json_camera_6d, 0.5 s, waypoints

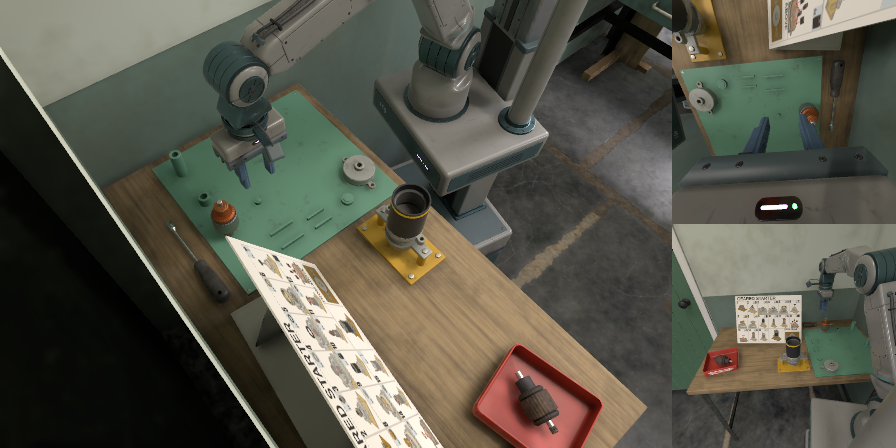R -138 -89 870, -1 52 86, -78 54 -33, 41. Camera 910, 1 -52 -86
{"arm": {"position": [-0.138, -0.089, 0.870], "rotation": [0.629, 0.668, -0.398, -0.777, 0.536, -0.329], "gripper": 0.041}}

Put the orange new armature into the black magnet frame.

{"arm": {"position": [-0.219, -0.072, 0.907], "rotation": [0.629, 0.669, -0.397, -0.778, 0.533, -0.333], "gripper": 0.041}}
